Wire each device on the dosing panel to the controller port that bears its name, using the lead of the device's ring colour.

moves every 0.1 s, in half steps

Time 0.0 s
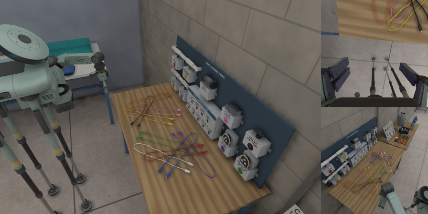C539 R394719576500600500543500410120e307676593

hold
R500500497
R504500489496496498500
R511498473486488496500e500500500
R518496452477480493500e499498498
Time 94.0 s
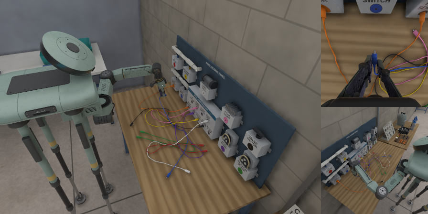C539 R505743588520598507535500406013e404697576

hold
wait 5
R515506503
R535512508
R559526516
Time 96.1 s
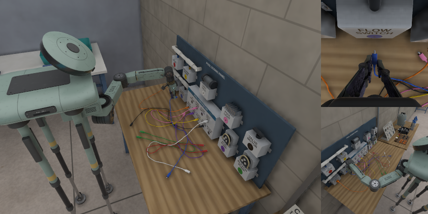C539 R527754595520598507535500406013e426703576

R500498503
R500498503
hold
hold
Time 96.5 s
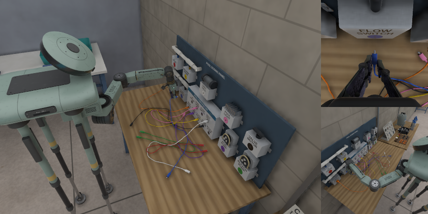C539 R527753596520598507535500406013e427703576

R517504505
R534506511
R537506511
R528502509e531492493
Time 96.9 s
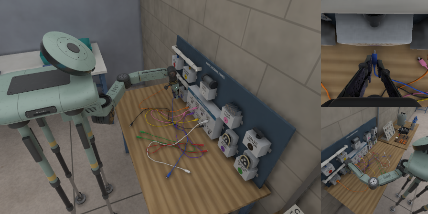C539 R533754598520598507535500406013e433703575

R519500508
R516498507
R516500507
R518500506
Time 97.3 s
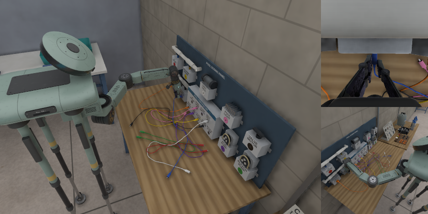C539 R536754599519598507535500406013e437702574

R519500505
R522500508
R518500506
hold
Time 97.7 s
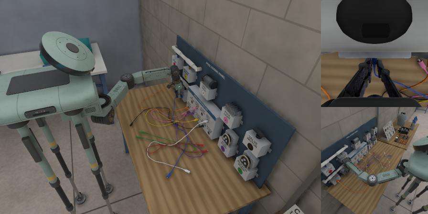C539 R538754599518598506535500406013e440702573

hold
hold
hold
hold
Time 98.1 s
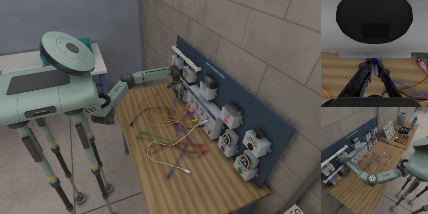C539 R538754599518598506535500406013e440702573

R506500501
R499500498
R496500498
hold
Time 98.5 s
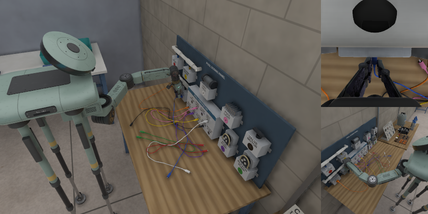C539 R538754599520598508535500406013e438703573

hold
R499500498500500500517
hold
hold
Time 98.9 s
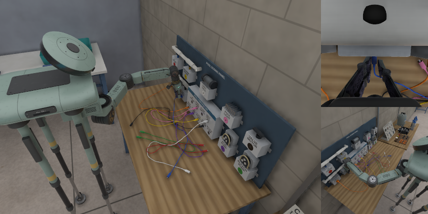C539 R537754599520598508535500406021e438703573

hold
hold
hold
R497496500
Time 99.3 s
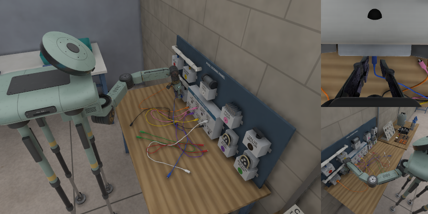C539 R537754599520598508535500406030e437703573

R487482493
R473464483
R449448459500502503500e449468510
R433442433498504504500e435464511
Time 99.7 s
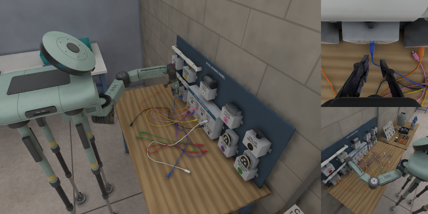C539 R530746593519598508534501406030e431699575

R432448409496506508500e441464506
R439462395495506509500e458474503
R449474382494508512500e479478499
R459484379494508512500e493480498
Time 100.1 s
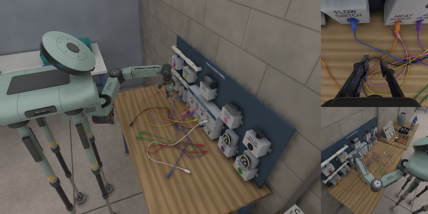C539 R518738571514599505530501405030e421693576

R470494373494508512500e512482496
R477506372496508514500e522486495
R482526373496508514500e537502496
R488544384494508512500e545510495
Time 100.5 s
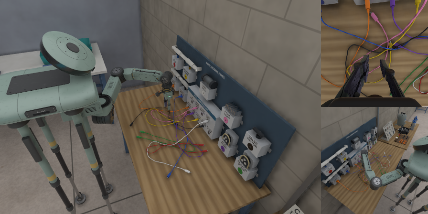C539 R513741545505600502525501403030e424690575

R494560397495506509500
R498564414496504508500
R501554440497504505500
R502534468
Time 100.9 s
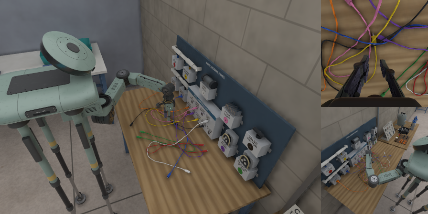C539 R513753530500600500521500402030e433695574

R500516487
hold
hold
hold
R486508498500504500490
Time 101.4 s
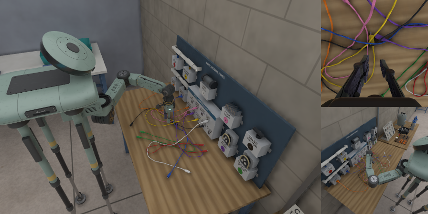C539 R513754529501600500521500402030e434696574

R472518494501508502500
R469532494500510500500e477508506
R476542496500508500500
R486544498
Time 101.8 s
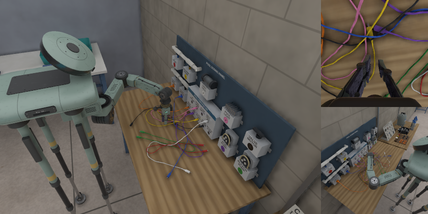C539 R507760528500600500516500401020e430698575

R494538499500502500500
R497526500
R500516500
hold
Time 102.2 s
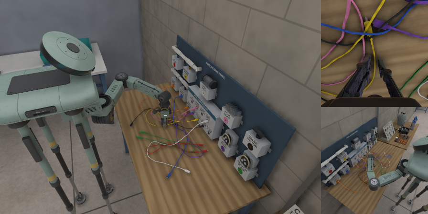C539 R506766528501600500515500401020e429702575

hold
hold
R500500500500500500480
hold
hold
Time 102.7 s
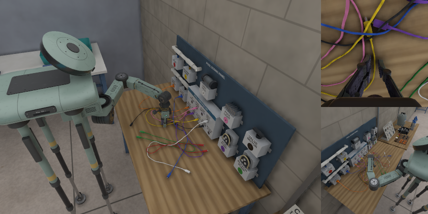C539 R506767528500600500515500401015e429702575

hold
hold
hold
hold
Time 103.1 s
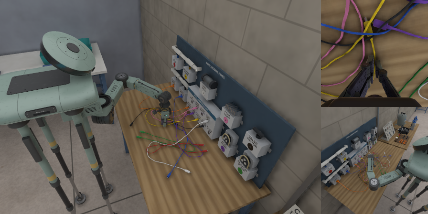C539 R506767528500600500515500401003e429702575

hold
hold
hold
hold
R500498500
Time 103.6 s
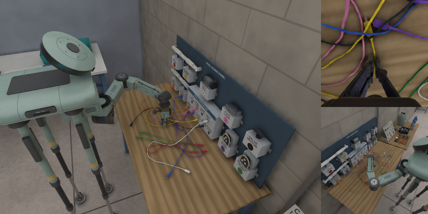C539 R506767528500600500515500401003e429702575

hold
R500498500
hold
hold
hold
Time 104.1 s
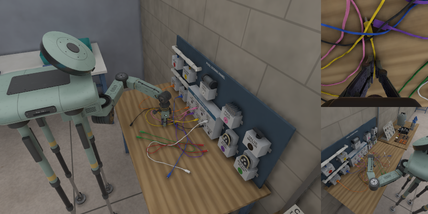C539 R506766528500600500515500401003e429702575

R497488500
R494472499
R490450498
R486432496e490462498
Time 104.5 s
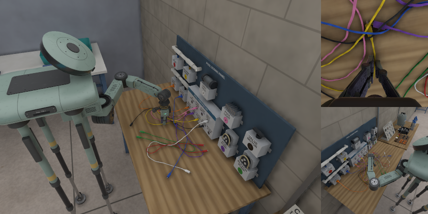C539 R505761527501600500515500401003e428699575

R478422495e485456497
R472418494e478458498
R465420492e473464499
R457428491e468466498
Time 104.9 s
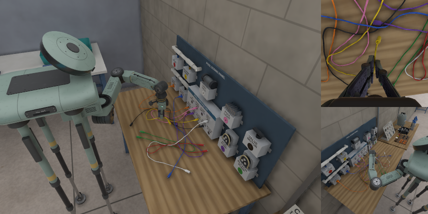C539 R500744526501600500515500401003e424691575

R443452490498500504500e459476500
R430482490498500507500
R428520491499500511500
R437552492497500513500
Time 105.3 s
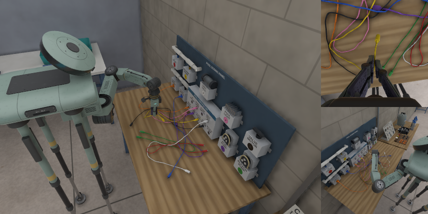C539 R486739524497600500515500401003e414689575

R448572493499500511500
R458578495498500507500e473532504
R468578498500500503500
R476576499
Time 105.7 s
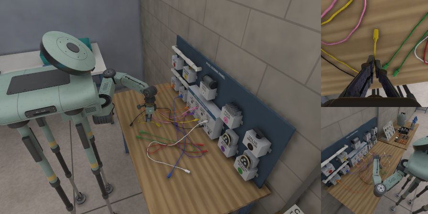C539 R477755523492600499515500401003e409696576

R484566500
R490552500
R494536499
R497522500
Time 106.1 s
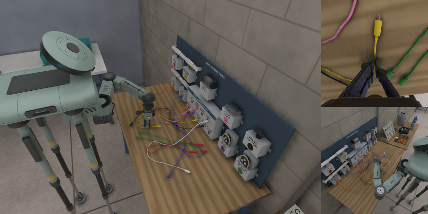C539 R474766523492600499515500401003e407702577

R498510501
hold
hold
hold
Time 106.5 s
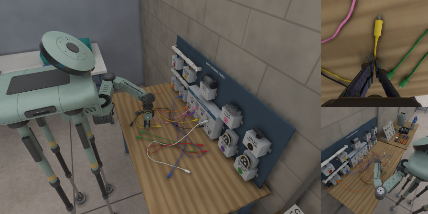C539 R474767523493600499515500401003e406702577

R500508500500500503527
hold
hold
hold
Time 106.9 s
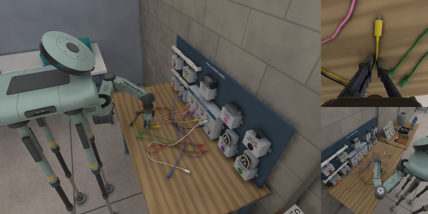C539 R474767523493600500514501401014e407702577

hold
hold
R501498502498500501497
R503482503
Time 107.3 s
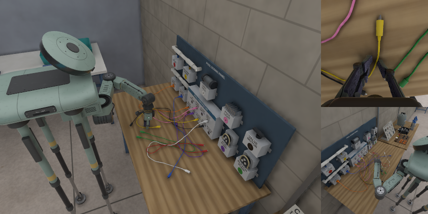C539 R474767523492600499514500401025e406702577

R520456509500504500500
R548430518502510499500e533462499
R578430527500524497500e553464499
R603442538499538493500e566478496
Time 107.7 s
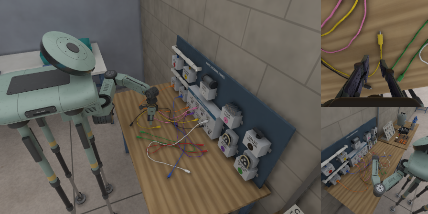C539 R484755526493600500506500400028e413696577

R609470540498546491503e564500497
R607492540500548490503e563512495
R585510532501540492500e550516495
R552520520501524494500
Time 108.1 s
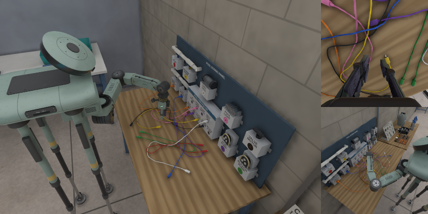C539 R505751534499600500475500403031e425698576

R523520510500510497500
R507512502500504497500
hold
hold
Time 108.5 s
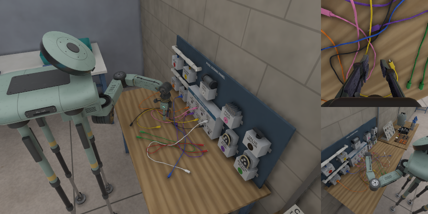C539 R508754535500600500469500405031e427700576

hold
R490512503500502500489
R482524507500506500500
R481536505500508500500
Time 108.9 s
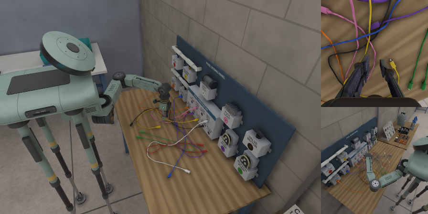C539 R506756536500600500468500405025e425701576

R487542503500506500500
R491544502
R497536503
R500524500
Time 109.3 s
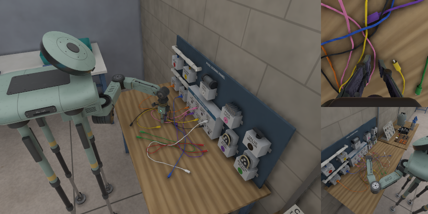C539 R504765536500600500465500406020e423706577

R500514500
Re502498499
hold
R500500500
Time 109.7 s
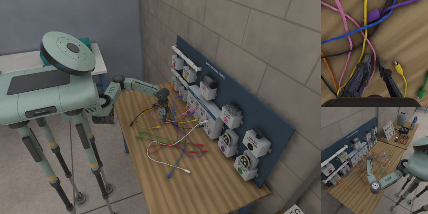C539 R504767537500600500465500406020e423707577

R500500500500502500480
hold
R500500500500500500500
hold
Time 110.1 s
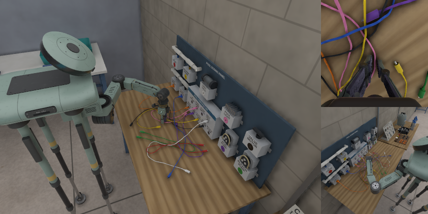C539 R504767537500600500465500406009e423707577

hold
hold
hold
hold
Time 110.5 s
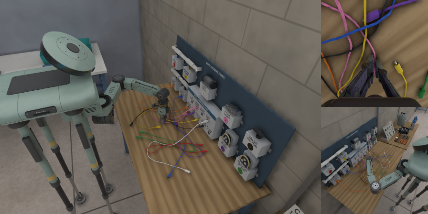C539 R504767537500600500465500406003e423707577

hold
R500498500
hold
R500498500
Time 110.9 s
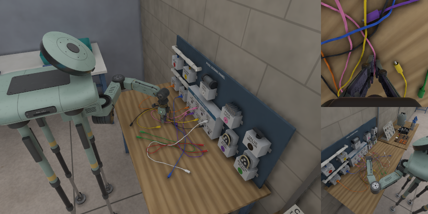C539 R504766536500600500465500406003e423706577

hold
hold
R497486500
R494470499
